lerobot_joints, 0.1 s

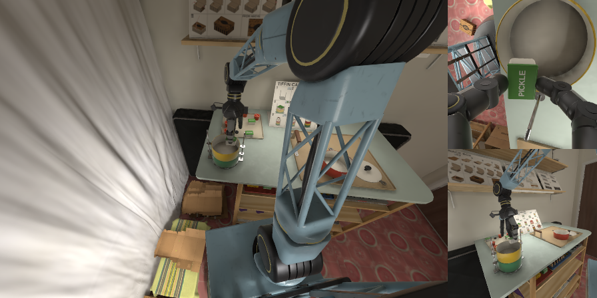R joints 1 13 5 110 5 74 24, 540 57 190, -29 9 -95, 88 -36 -31, 33, tips 0 -30 176, 30 122 159, 0 26 178, -30 120 160. Torso joints 471. Base. Camera 17 189 696, 66 -12 -74, -18 -98 0
{"j1.pos": 1.1, "j2.pos": 12.7, "j3.pos": 5.0, "j4.pos": 109.8, "j5.pos": 5.3, "j6.pos": 74.5, "j7.pos": 23.8, "grip.pos": 22, "thumb_x.pos": 0.0, "thumb_y.pos": -29.9, "thumb_z.pos": 175.6, "index_x.pos": 30.3, "index_y.pos": 121.5, "index_z.pos": 159.1, "middle_x.pos": 0.0, "middle_y.pos": 26.5, "middle_z.pos": 178.1, "ring_x.pos": -30.3, "ring_y.pos": 120.3, "ring_z.pos": 160.5, "t1.pos": 471.5, "forward.pos": 0.0, "left.pos": 0.0, "turn_left.pos": 0.0}

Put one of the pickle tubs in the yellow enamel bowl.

{"j1.pos": 1.1, "j2.pos": 13.8, "j3.pos": 5.3, "j4.pos": 112.0, "j5.pos": 5.5, "j6.pos": 71.7, "j7.pos": 21.7, "grip.pos": 12, "thumb_x.pos": 0.0, "thumb_y.pos": -21.9, "thumb_z.pos": 173.7, "index_x.pos": 30.3, "index_y.pos": 121.0, "index_z.pos": 159.5, "middle_x.pos": 0.0, "middle_y.pos": 14.3, "middle_z.pos": 174.7, "ring_x.pos": -30.3, "ring_y.pos": 119.9, "ring_z.pos": 160.8, "t1.pos": 471.6, "forward.pos": 0.0, "left.pos": 0.0, "turn_left.pos": 0.0}
